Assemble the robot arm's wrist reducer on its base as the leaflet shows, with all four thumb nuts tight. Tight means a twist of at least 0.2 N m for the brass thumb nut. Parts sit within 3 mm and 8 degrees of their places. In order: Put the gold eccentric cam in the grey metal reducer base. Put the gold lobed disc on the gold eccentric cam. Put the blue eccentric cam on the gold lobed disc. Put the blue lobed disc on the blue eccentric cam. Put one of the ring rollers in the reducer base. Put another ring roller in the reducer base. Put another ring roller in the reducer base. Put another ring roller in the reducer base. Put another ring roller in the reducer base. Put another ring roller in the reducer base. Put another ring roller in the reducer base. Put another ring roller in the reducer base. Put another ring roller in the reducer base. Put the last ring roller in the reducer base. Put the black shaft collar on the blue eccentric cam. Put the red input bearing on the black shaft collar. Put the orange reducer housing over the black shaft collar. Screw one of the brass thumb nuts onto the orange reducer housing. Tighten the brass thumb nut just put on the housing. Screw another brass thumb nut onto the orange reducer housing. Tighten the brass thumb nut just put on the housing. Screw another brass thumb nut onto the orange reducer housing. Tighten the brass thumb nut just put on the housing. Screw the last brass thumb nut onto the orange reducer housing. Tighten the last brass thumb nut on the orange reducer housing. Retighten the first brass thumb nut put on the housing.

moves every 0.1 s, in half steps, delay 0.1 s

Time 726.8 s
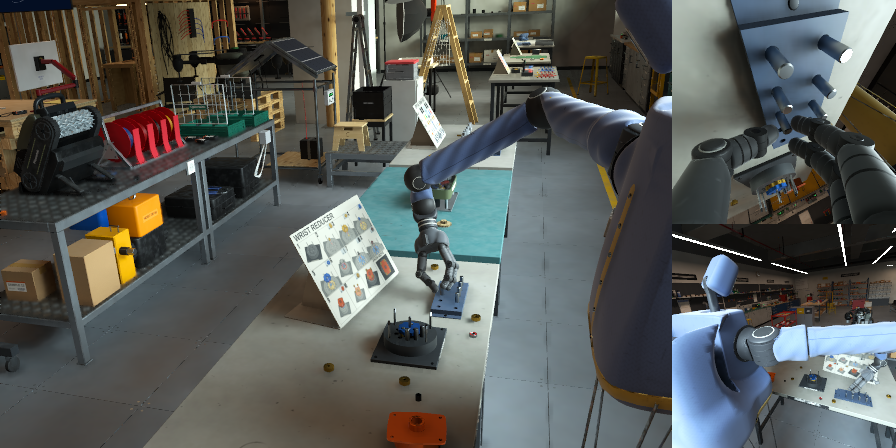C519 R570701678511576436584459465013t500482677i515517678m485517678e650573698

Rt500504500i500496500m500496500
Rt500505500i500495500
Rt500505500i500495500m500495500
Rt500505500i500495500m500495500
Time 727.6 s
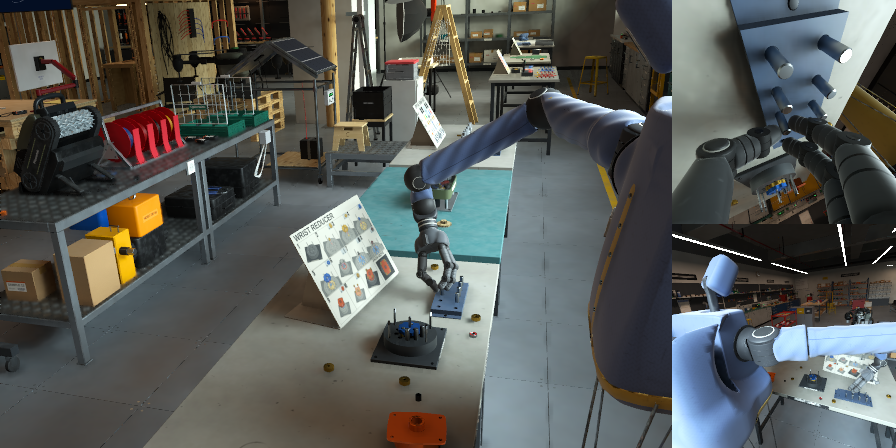C519 R570701678511576436584459465004t500486676i515515678m485509678e650573698

hold
R501492497i500494498
R501484497
R501476497
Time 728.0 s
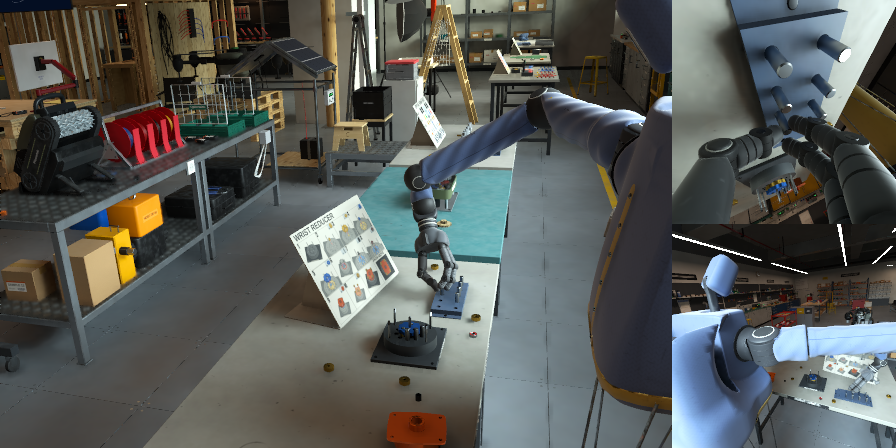C519 R570701678511576436584459465001t500488676i515514679m485508677e650573698

R503470496
R503466496
R501462497
R501462497
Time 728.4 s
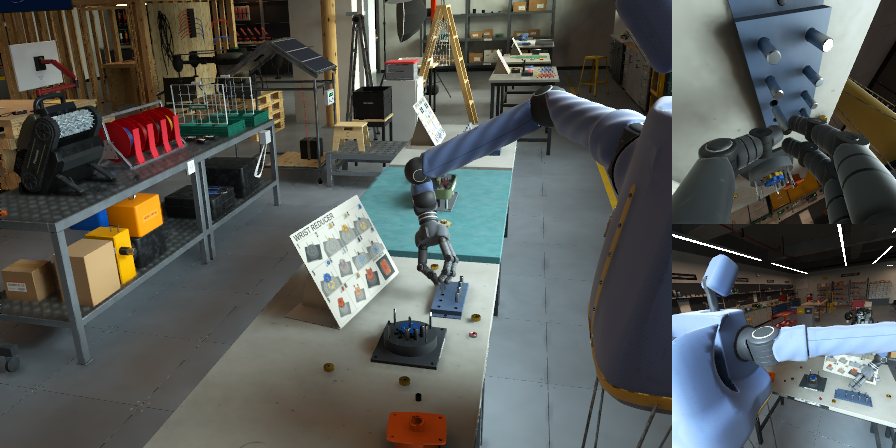C519 R570696678510577437584459465001t500488676i515514679m485508677e653572698

R501466497
R501478497
hold
hold
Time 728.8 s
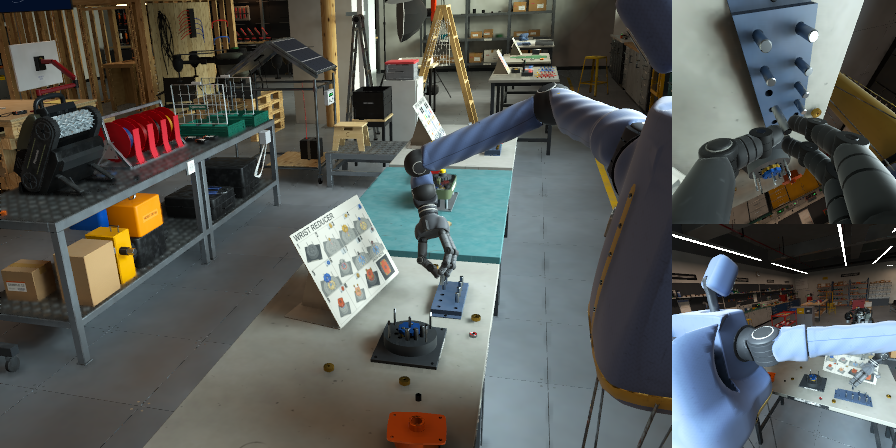C519 R570690678510577437584459465001t500488676i515514679m485508677e655570698

hold
R499478489502496499500
R494456479503492501500
R480440456504484503500e473472496
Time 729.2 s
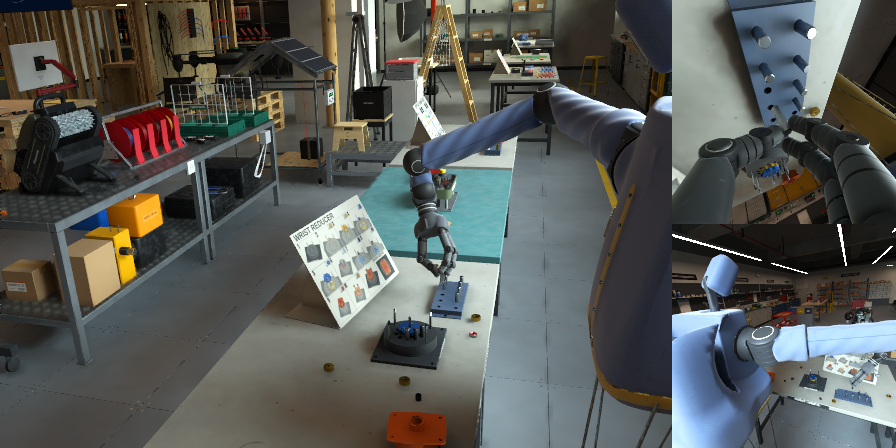C519 R570688677512577437584459465001t500488676i515514679m485508677e654570698

R467438431505476502500
R455440411507468501500
R450448397507460501500
R448458392505458502500e385454477
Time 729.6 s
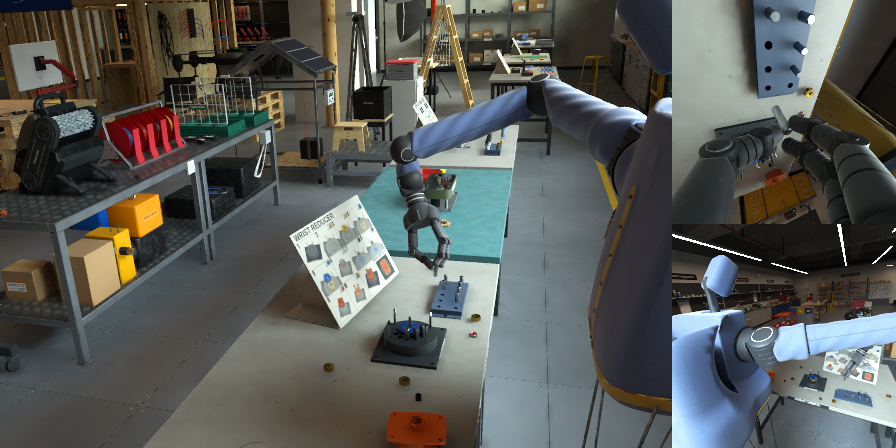C519 R562675662522580444591462481001t500488676i515514679m485508677e647563697

R447466390503458501500
R446474388502456499500
R446484388501456497500
R445492387498456496500e351474441
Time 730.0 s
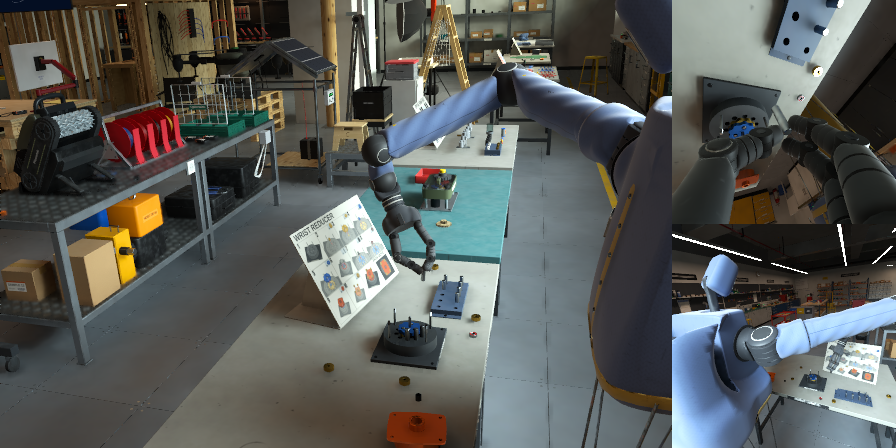C519 R552670642536581455592462506001t500488676i515514679m485508677e622554691

R448500392496460497500t500504499i500493497e356480432
R449512396496462496500e355488421
R452526401496462496500
R458542413496468496500e368500408
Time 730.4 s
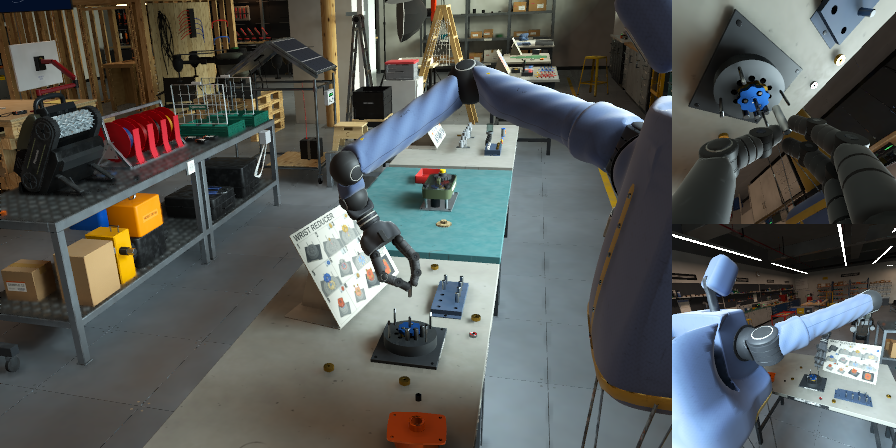C519 R539671617553579469583460538001t500488677i515514679m485508677e590549677

R467558431496476496500e386508412
R479560454498484496500
R493552477499492498500
R500532491
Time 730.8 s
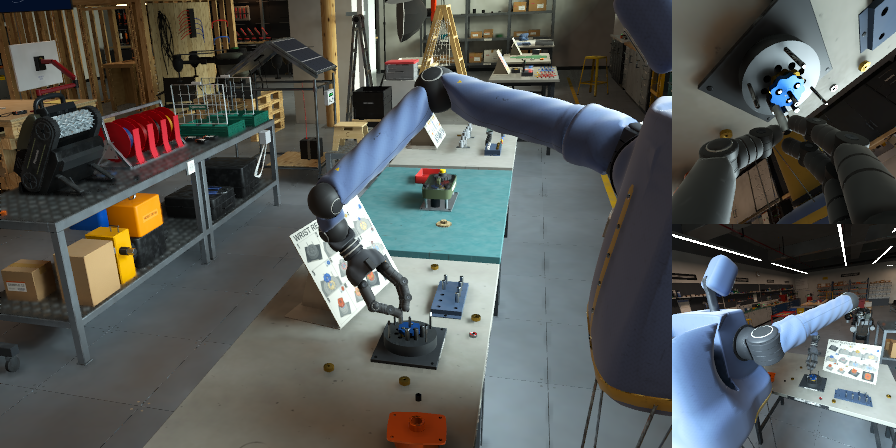C519 R533683604561576477573457553001t500488677i515514679m485508677e566551660

R502512499
hold
hold
R496498497497502504500
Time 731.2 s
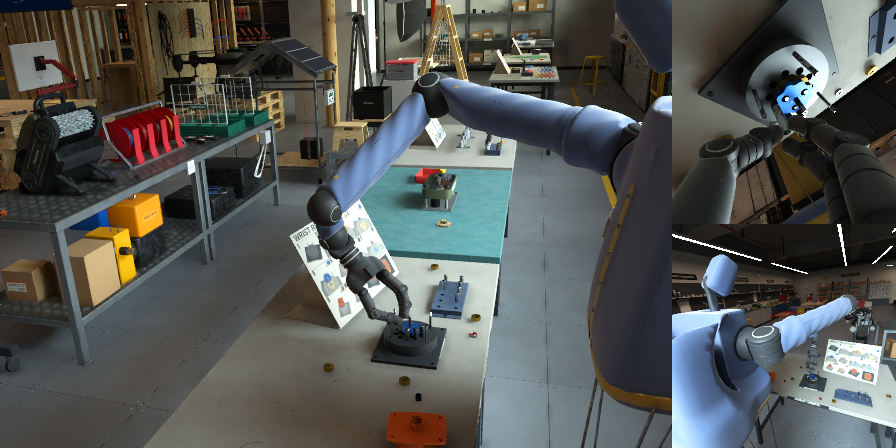C519 R533687604561576476573458553001t500488677i515514679m485508677e564554658

R496500500493504504500
R498504501
R500508500
R501512497
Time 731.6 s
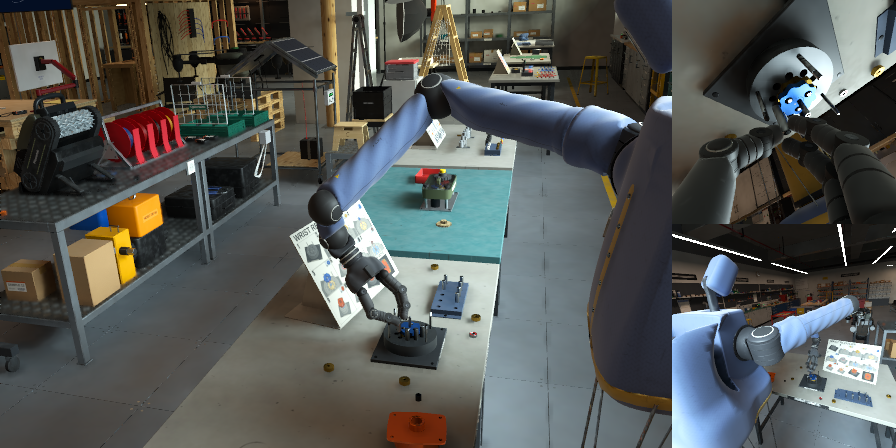C519 R532688605559576473575461553001t500488677i515514679m485508677e566555661

R501514497
R503514496
R504510498
R504506498
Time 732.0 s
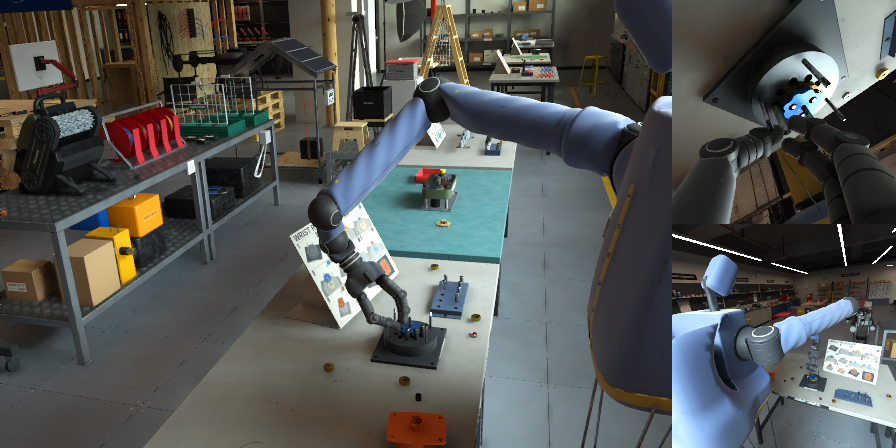C519 R532691605559576473575461553001t500488677i515514679m485508677e565557660

R504502498
R504500496
R504500494
R501502497
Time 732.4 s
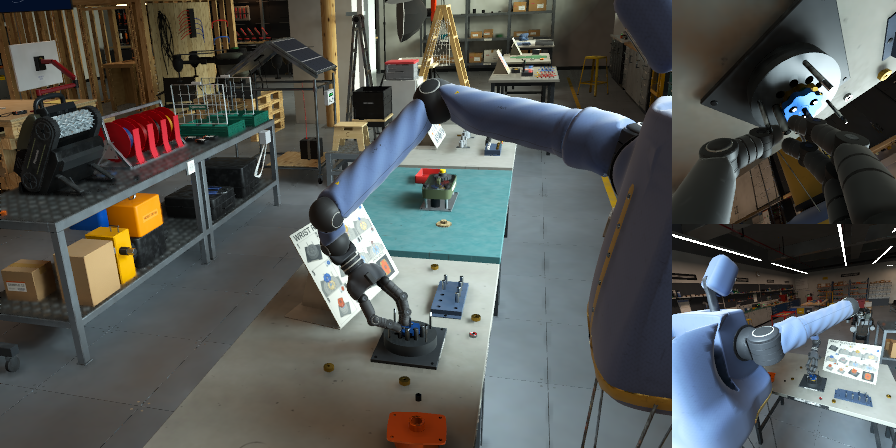C519 R532692604559576473575461553001t500488677i515514679m485508677e565558661

R499504498
hold
hold
hold
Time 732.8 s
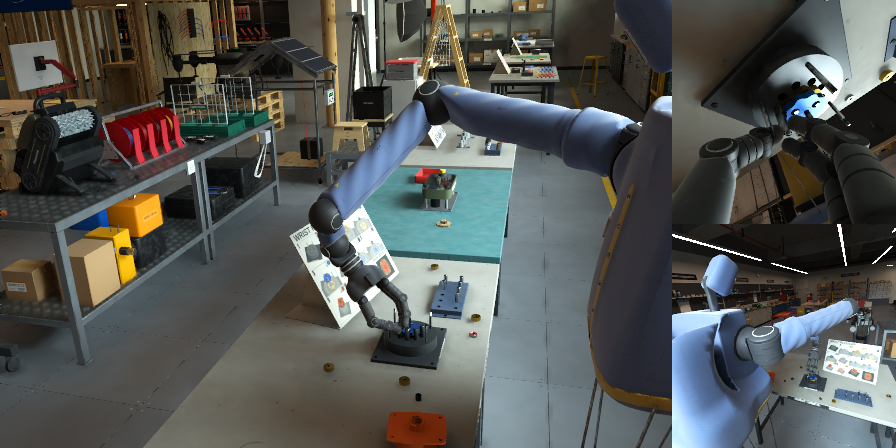C519 R532693604559576473575461553001t500488677i515514679m485508677e565559660

R501500497t500510496i500489496m500495498
R501502497t500511495m500494497
Rt500503499i500496499m500499500
Rt500498500i500501500m500504501
Rt500496501i500502500m500506502
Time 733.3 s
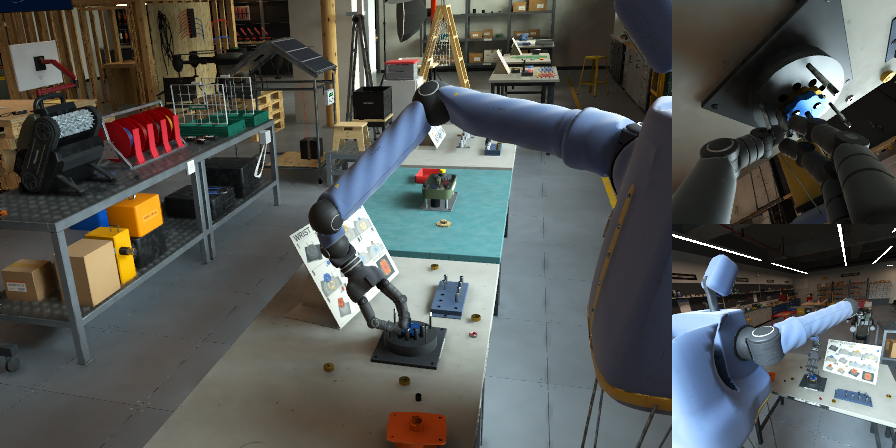C519 R532694604559576473575461553000t500489676i515514679m485504675e564560660

Rt500496500i500503499m500507501
Rt500495500i500504500m500506501
Ri500503500m500506501
Ri500500499m500505501
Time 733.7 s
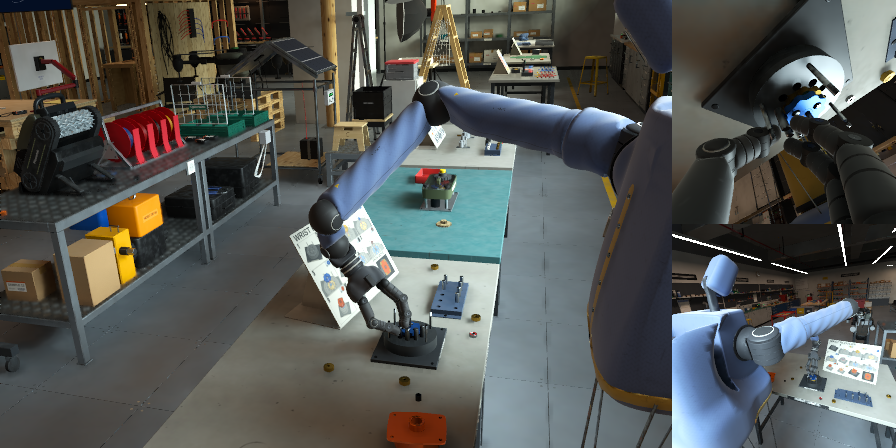C519 R532694604559576473575461553006t500485677i515517678m485511677e564560660

Ri500499500
R501492497
R501486497i500499500
R504478498m500501500
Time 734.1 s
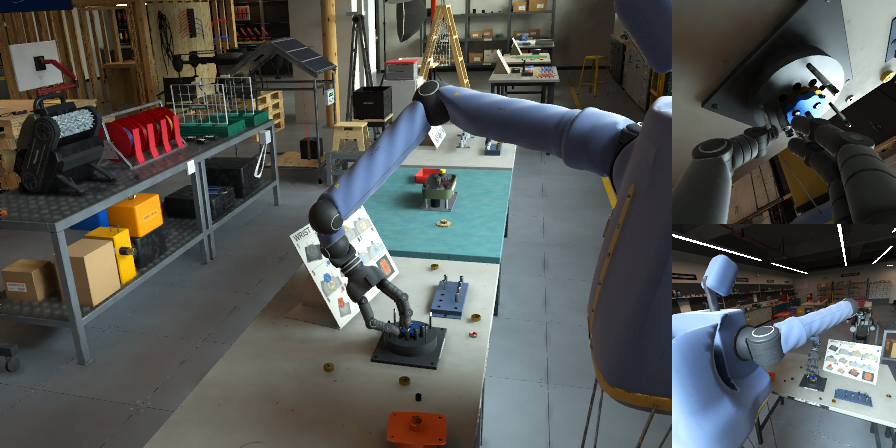C519 R532693604559576473575461553013t500482677i515518678m485516678e565559660

R504470498
R505456502501502502500
R512448510501506502500e526468516
R531444534504516503500
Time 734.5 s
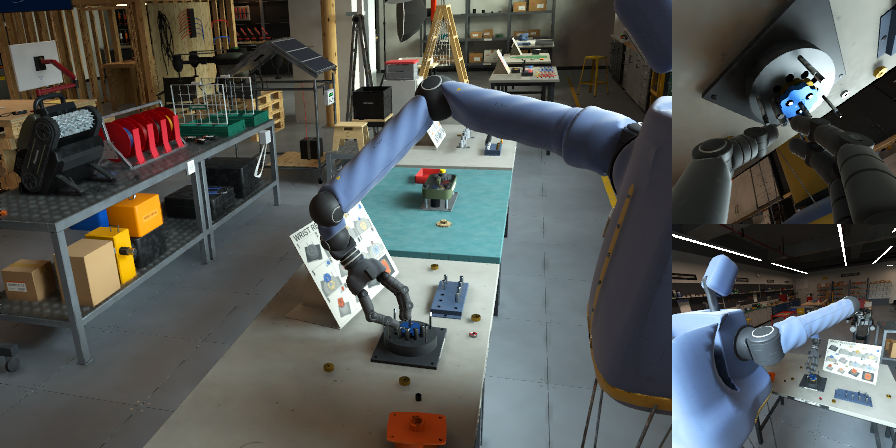C519 R532687605558576473576461553013t500482677i515517678m485517678e567556662

R549444558505528506500
R561460572505534506500e627478583
R565478575504536504500e624492572
R563490576504538504500e632510570
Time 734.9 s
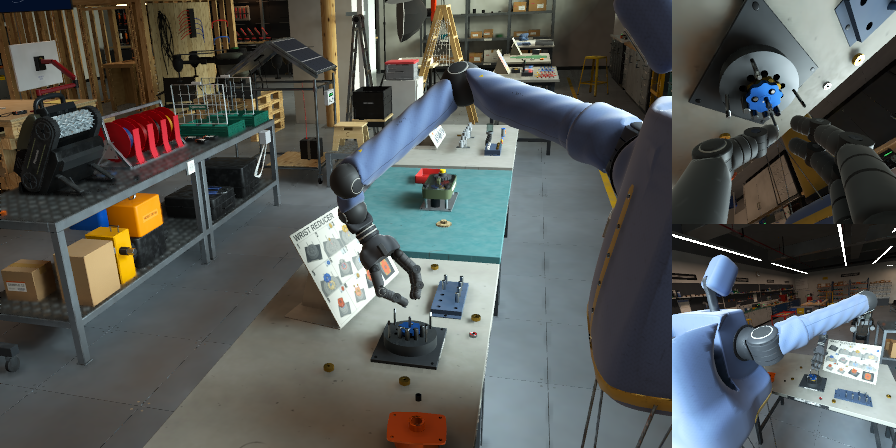C519 R541677616550580466585463537013t500482677i515517678m485517678e588549676

R564502578504538503500
R566508581501540502500
R568514582500542500500
R573522586498542501500e643542540
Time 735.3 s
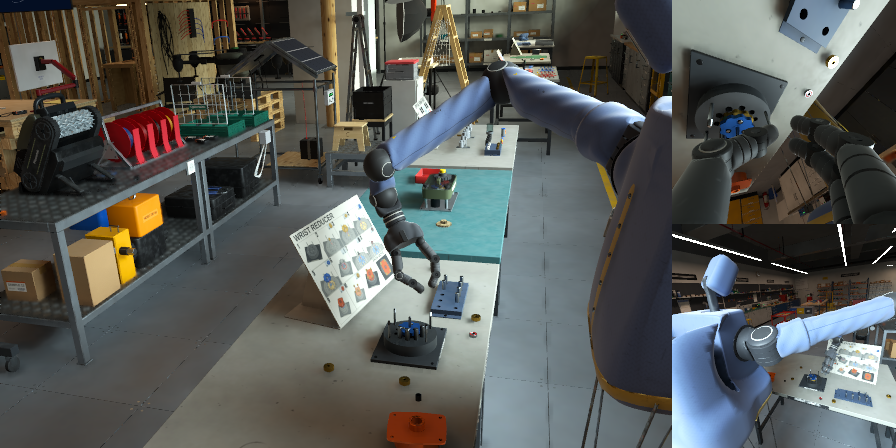C519 R554678633536582455593464510013t500482677i515517678m485517678e620553691

R575532590497542499500
R573538591494544496500
R567546583493540495500
R559550573493534495500
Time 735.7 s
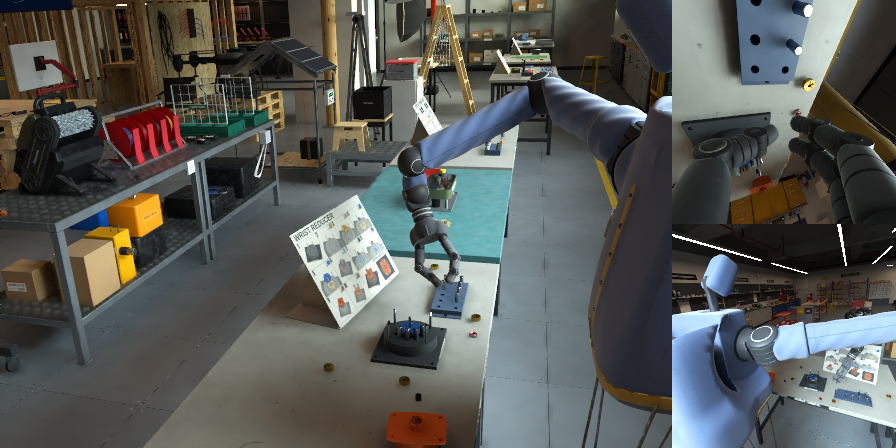C519 R570684652520580443591463481013t500482677i515517678m485517678e651564698

R541548551496524496500
R525544528496514497500
R510526511499506498500e504522504
R505508502e502514504
